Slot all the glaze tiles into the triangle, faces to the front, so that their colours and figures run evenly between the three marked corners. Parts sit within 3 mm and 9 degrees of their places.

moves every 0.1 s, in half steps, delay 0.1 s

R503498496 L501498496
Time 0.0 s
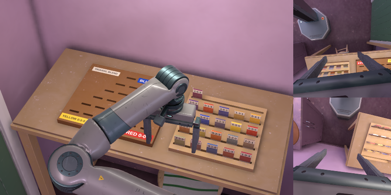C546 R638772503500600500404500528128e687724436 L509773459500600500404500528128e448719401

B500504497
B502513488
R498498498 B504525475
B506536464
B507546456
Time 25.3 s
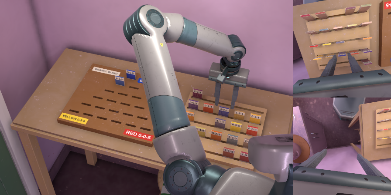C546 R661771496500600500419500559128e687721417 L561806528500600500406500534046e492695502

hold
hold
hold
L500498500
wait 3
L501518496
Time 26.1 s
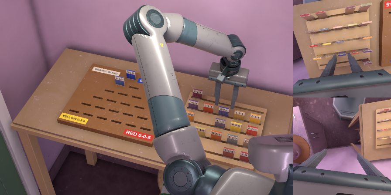C546 R661771496500600500419500559128e687721417 L561806529500600500406500534046e492695503

L500540498
L500554498
L500550498
L501532496
L501514496
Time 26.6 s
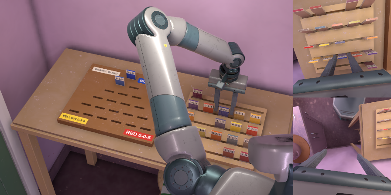C546 R661771496500600500419500559128e687721417 L561815529500600500406500534046e495699505

hold
L500498498500500500483
hold
hold
hold
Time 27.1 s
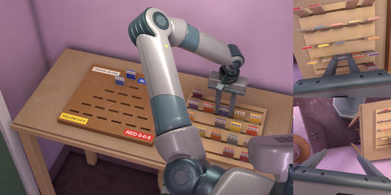C546 R661771496500600500419500559128e687721417 L561816529500600500406500534037e495699506

L500494498502500500491
L500476498
L498450498
L494420499
L485406504
L457412516
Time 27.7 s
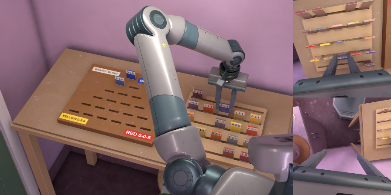C546 R661771496500600500419500559128e687721417 L561807529500600500406500534037e491694502

L427434530
L401462542
L388482549
L383492552
L383496552
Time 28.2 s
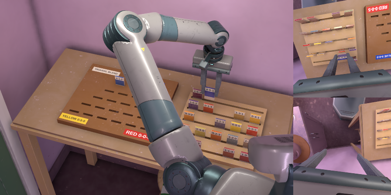C546 R661771496500600500419500559128e687721417 L540796539501600500406501534037e471698496

L384498550
L382498552
L382498552
L381498554
L381498554
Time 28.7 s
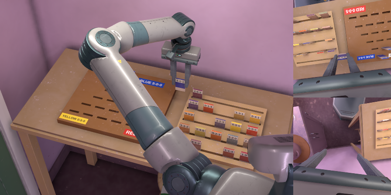C546 R661771496500600500419500559128e687721417 L514796551501600500406501534037e456709491

L381496554
L382496552
L382498552
L386510550
L395524546
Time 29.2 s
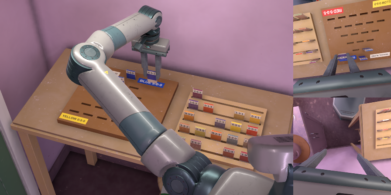C546 R661771496500600500419500559128e687721417 L490796562501600500406501534037e448718488

L421546533
L451560521
L477558509
L492542503
L498522498
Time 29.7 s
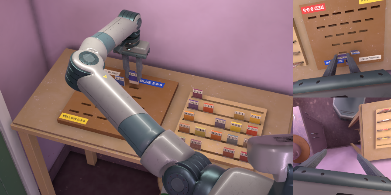C546 R661771496500600500419500559128e687721417 L477808568500600500406500534037e448723489

hold
hold
hold
hold
L499502496
L499506496
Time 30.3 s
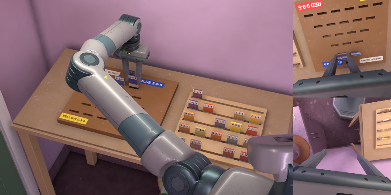C546 R661771496500600500419500559128e687721417 L477810568500600500406500534037e447724490

L499510496
L501510496
L501510496
L501510496
L501510496
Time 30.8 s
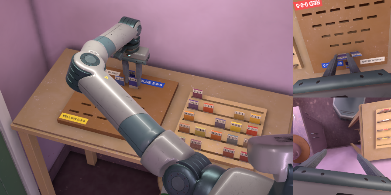C546 R661771496500600500419500559128e687721417 L477813568500600500406500534037e448725490

L501510496
L499510496
L499508496
hold
hold
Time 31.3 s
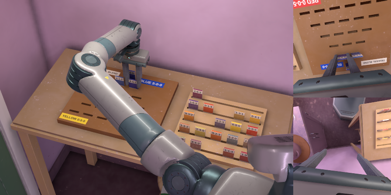C546 R661771496500600500419500559128e687721417 L477815568500600500406500534037e448726490

L501498496500500500510
L501498496500500500509
L500496498
L501476496
L501452494
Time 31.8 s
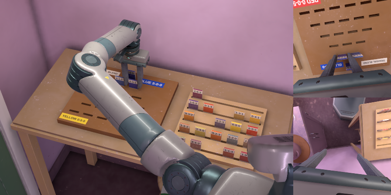C546 R661771496500600500419500559128e687721417 L477814568500600500406500534046e448725490

L512434486
L526430473
L553444451
L579464430
L597482417
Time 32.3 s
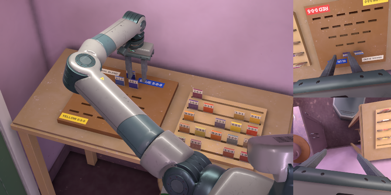C546 R661771496500600500419500559128e687721417 L485803562500600501406500534046e445722486

L604492410
L606496408
L606498408
L606498408
L606498408
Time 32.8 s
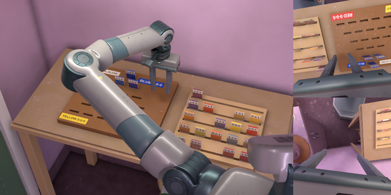C546 R661771496500600500419500559128e687721417 L510802541499600501406499534046e446717486

L608498408
L608498408
L608498410
L608498410
L608500408
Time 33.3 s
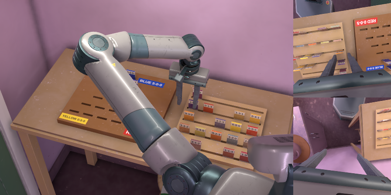C546 R661771496500600500419500559128e687721417 L534802522499600501406499534046e459704491

L608500408
L608500408
L608500408
L603502412
L596508419e609470526
